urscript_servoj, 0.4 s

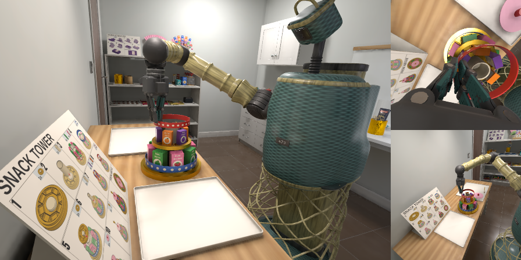R joints 133 51 60 110 -64 -86 -36, 664 -249 216, 0 0 -100, -100 4 0, 6. Torso joints 465. Camera 1007 442 400, -58 -76 -29, -80 60 5
servoj([2.3252, 0.8858, 1.0462, 1.9253, -1.1148, -1.5079, -0.6330])
rq_move(242)
set_torso([0.465])

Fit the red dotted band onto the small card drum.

servoj([2.3196, 0.8881, 1.0379, 1.9363, -1.1234, -1.4939, -0.6278])
rq_move(254)
